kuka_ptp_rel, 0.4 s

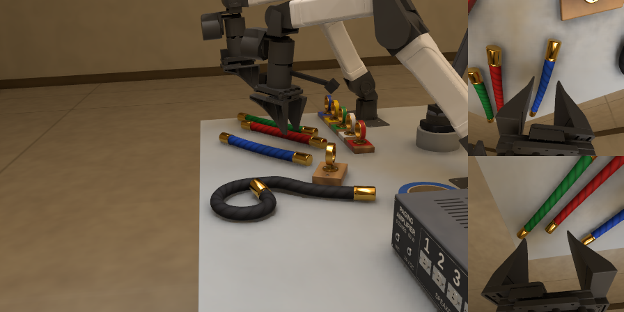R joints 0 28 69 86 88 1, 400 -297 127, -4 3 -100, 2 100 3, 75. L joints 44 41 56 76 89 -7, 373 7 82, 7 -8 -99, 78 63 0, 42. Camera 624 1015 383, -11 -94 -33, -99 13 -5

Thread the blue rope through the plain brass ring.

L: PTP_REL {A1 0.02, A2 4.61, A3 -0.47, A4 -2.15, A5 0.46, A6 0.00}
